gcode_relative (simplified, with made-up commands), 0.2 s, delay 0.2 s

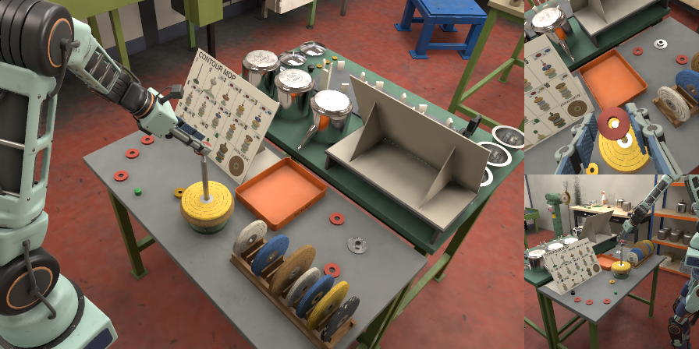R 544 94 314, 55 -32 -77, -49 -87 1, 44. Base. Camera -34 -514 1046, 57 40 -71, 61 -79 4

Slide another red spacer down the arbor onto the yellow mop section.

G91 G1 X-0.7 Y0.0 Z-18.9 A0.0 B0.0 C0.0 S34.3
